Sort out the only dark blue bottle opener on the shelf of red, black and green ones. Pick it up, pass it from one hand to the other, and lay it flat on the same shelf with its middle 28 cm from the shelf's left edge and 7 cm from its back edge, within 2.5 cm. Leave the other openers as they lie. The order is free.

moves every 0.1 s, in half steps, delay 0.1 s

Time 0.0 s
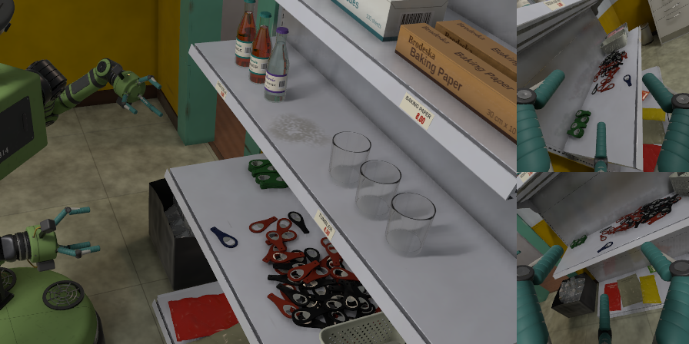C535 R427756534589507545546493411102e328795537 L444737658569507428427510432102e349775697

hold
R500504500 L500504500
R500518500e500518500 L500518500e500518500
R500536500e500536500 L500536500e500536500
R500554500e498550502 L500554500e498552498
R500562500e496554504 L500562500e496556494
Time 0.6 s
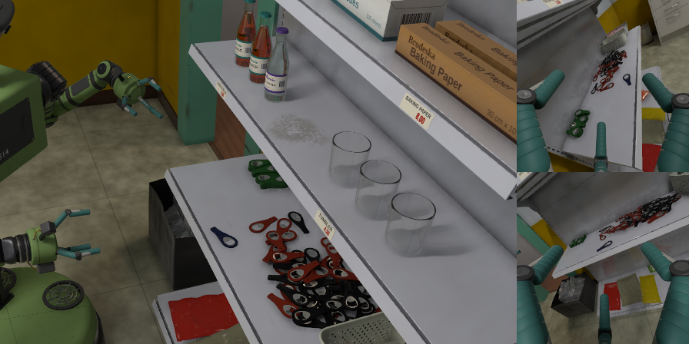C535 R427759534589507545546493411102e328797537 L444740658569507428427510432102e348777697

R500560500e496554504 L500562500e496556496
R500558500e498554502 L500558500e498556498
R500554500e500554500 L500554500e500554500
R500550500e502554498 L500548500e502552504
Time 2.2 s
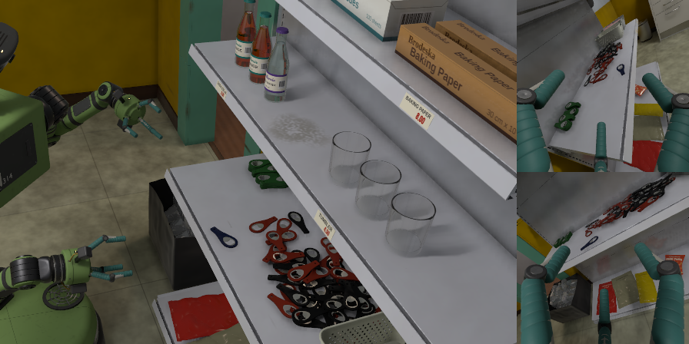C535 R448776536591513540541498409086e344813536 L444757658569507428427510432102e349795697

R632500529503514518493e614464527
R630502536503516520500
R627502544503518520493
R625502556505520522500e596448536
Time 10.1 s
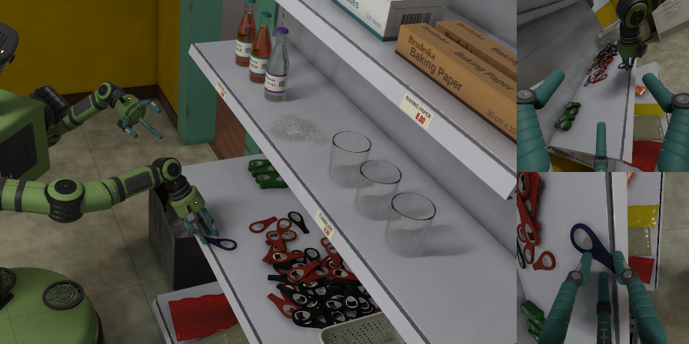C535 R493797589554583488440528426032e407748553 L444757658569507428427510432102e349795698

R498504500500500500486
hold
hold
hold
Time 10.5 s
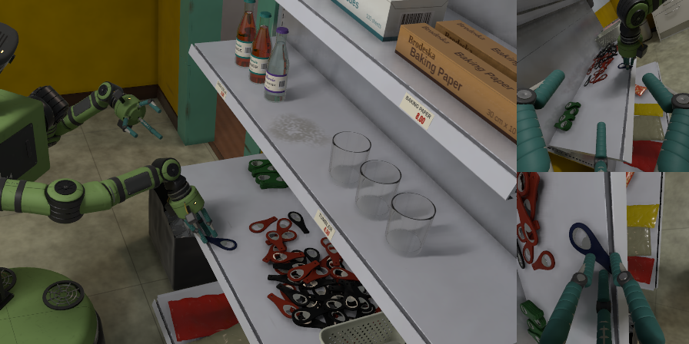C535 R493798589554583488440529426023e407748552 L444757658569507428427510432102e349795698

R500500498498500500493
hold
R500500500498500500504
R500494500
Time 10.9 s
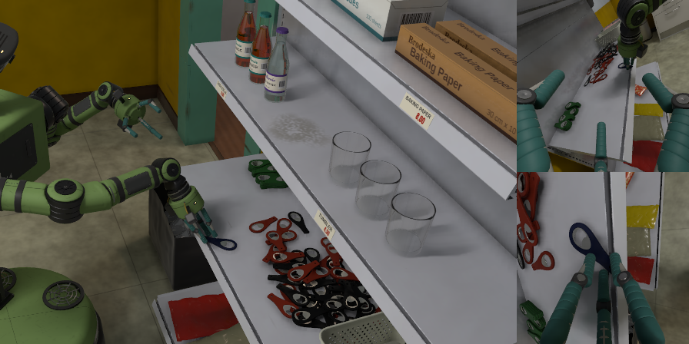C535 R492798589554583487439528426023e407748552 L444757658569507428427510432102e349795698

R500486500
R500476500
R500468500
R500464502
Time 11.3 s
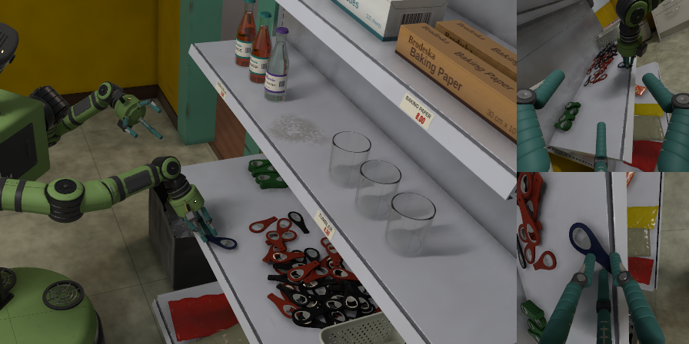C535 R492796589554583487439528425023e407747552 L444757658569507428427510432102e349795698

R500466502
R500476500
R500486500
hold
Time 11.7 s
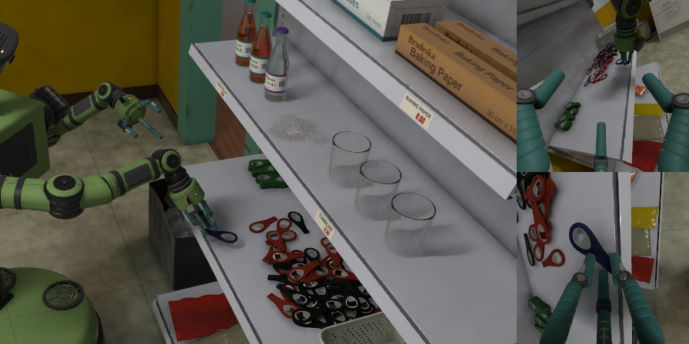C535 R492790589554583487439528425023e407744552 L444757658569507428427510432102e349795698

hold
hold
R500498500500490498500 L517510485504502498500
R502496500498480496500 L536522466510506497500
R502494500496472494500 L560536444516512495500
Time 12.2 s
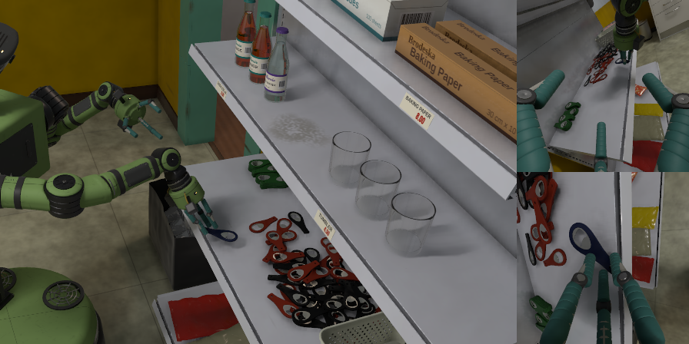C535 R492790589555583488440528425023e407744552 L445757657569507428427511432102e349795698

R502492500497466492500 L577546427522514495500
R502488502497464490500 L586552417526516494500
R500488500497462490500 L590552412531518492500
R500488500497462492500 L590550410535520492500
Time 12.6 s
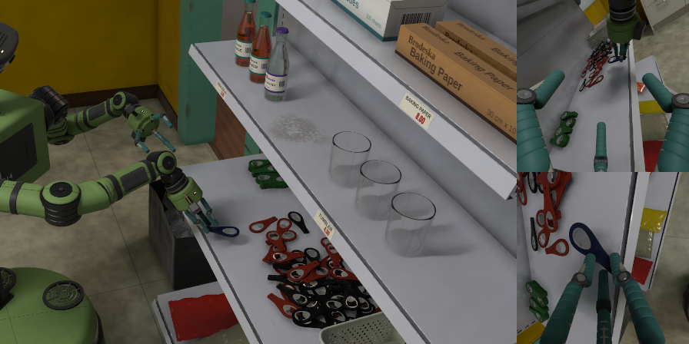C535 R493788589560580496456529415023e407744544 L456764646563513424423520440102e362793703

R500488500495462492500 L590546410537522492500
R500486500495462490500 L586540411539524490500
R500486500497464490500 L580534415539524488471
R500488496497464490500 L571526424541524489500
